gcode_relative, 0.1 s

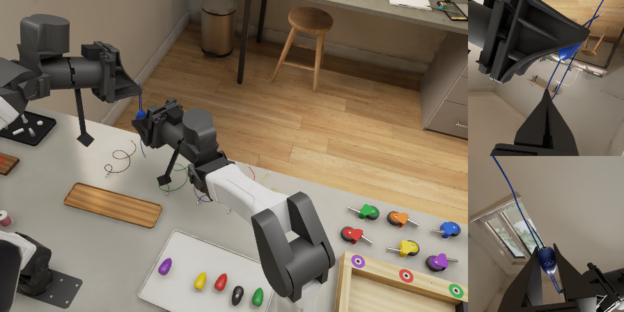R 389 166 259, 40 92 5, -90 38 21, 24. L 389 161 351, 75 -56 -35, 52 83 -21, 0. Camera -137 -173 870, 63 13 -76, 29 -96 7

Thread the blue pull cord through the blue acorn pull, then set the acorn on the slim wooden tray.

T1 G91 G1 X0.1 Y0.1 Z2.6 A0.0 B0.0 C0.0 S19.0
T2 G91 G1 X0.0 Y0.0 Z0.0 A0.0 B0.0 C0.0 S0.6
